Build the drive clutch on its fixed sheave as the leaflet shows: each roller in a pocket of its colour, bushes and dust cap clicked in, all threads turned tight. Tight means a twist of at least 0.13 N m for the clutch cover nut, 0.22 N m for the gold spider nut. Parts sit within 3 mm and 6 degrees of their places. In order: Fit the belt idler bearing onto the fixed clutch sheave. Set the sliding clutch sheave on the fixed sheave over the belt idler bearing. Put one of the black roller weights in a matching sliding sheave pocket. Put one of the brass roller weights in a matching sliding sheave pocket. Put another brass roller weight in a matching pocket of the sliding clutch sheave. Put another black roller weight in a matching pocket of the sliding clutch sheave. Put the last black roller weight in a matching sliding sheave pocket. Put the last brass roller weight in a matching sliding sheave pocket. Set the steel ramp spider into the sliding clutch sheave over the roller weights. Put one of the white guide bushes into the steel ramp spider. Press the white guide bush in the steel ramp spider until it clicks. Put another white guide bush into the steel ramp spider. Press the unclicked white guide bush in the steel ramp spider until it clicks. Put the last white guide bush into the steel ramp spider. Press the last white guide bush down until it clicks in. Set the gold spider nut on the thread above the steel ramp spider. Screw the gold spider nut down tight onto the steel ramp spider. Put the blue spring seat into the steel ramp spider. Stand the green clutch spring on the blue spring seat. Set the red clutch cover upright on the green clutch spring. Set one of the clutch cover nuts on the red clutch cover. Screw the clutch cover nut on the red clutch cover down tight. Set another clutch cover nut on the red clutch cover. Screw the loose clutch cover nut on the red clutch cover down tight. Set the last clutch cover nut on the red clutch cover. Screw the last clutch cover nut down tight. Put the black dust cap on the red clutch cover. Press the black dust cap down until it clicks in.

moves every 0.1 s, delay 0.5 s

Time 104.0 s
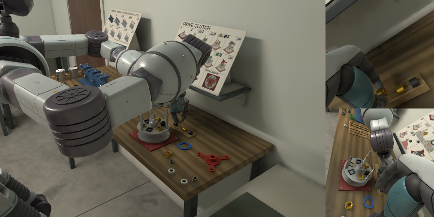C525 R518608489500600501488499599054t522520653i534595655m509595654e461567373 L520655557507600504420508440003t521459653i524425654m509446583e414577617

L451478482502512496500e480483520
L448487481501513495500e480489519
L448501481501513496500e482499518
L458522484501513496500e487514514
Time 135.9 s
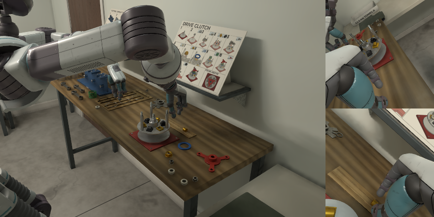C525 R523652550503600500574498568009t522538653i523579655m509554593e492540433 L443643590500600500435500576008t521462653i523421655m509446593e330583666

hold
R499502501
R501512506
R502523511500501500500
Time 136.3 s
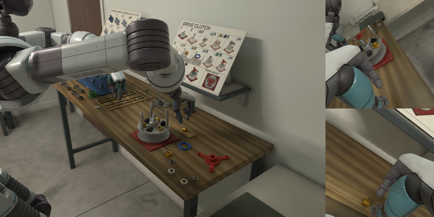C525 R530656549503600503583496556009t522538653i523579655m509554593e493544433 L443643590500600500435500576008t521462653i523421655m509446593e330583666

R502530511
R502530508500501499500
R501525504
R500519501
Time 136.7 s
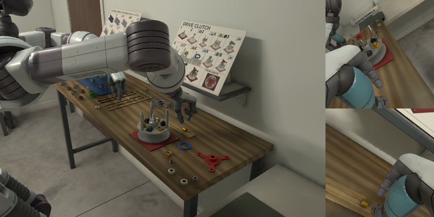C525 R530657549504600502583495556009t522538653i523579655m509554593e494545434 L443643590500600500435500576008t521462653i523421655m509446593e330582666

R499510500
hold
Rt500499500
Rt500498500
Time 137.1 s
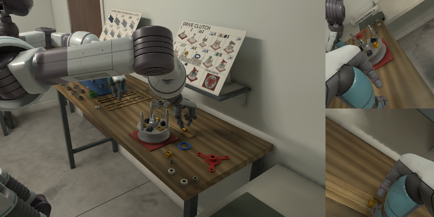C525 R531669553504600502583496555009t522538653i523579655m509554593e497551441 L443643590500600500435500576008t521462653i523421655m509446593e330583666

R501502499t500501500i500499500
R501500499t500504500i500496500
R501499499
R501498500t500504500i500495500
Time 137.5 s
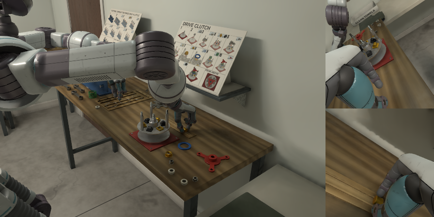C525 R530671553504600502583495555007t521539653i523579655m509554593e497553442 L443643590500600500435500576008t521462653i523421655m509446593e330583666

Rt500502499i500498499
R500499500t501505498i501495498m500500497
Rt501509497i501492497m500499496
hold
